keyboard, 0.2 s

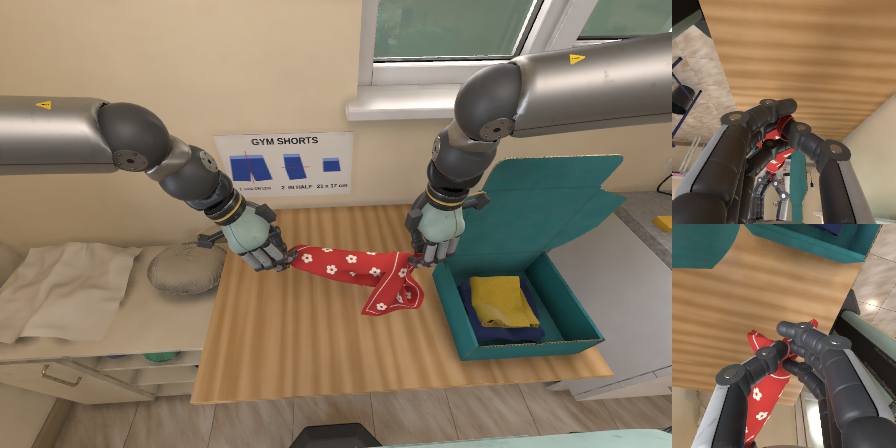R 167 442 316, -1 100 0, 38 0 -93, 0, tips 0 -5 144, 23 2 145, 0 12 148, -23 3 146. L -104 450 312, 42 90 3, -7 0 100, 0, tips 0 4 144, 23 3 143, 0 -10 149, -23 5 143. Base. Camera 720, 0 75 66, 100 0 0

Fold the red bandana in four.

R> d2
